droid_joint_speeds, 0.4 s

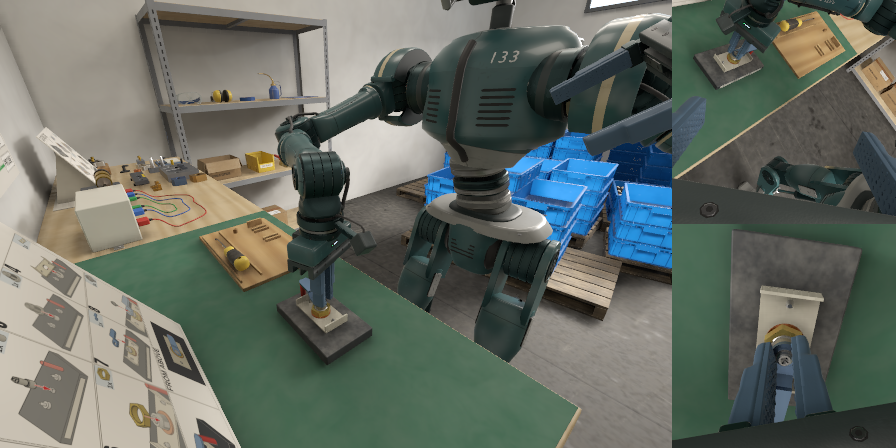R joints 72 11 -82 79 -110 92 -43, 482 -5 67, 1 -3 -100, 94 34 0, 13. L joints 8 55 40 140 -61 92 13, 284 230 350, 34 -77 -55, -75 -57 34, 110. Torso joints 460. Base. Camera 716 337 388, -56 -72 -42, -78 63 -3

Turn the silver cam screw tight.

[0.11, 0.06, -0.17, 0.09, 0.13, -0.11, -1.96, 0.88, 0.00, 0.01, 0.00, 0.00, 0.00, 0.00, 0.00, 0.00, -0.002, 0.000, 0.000, 0.000]
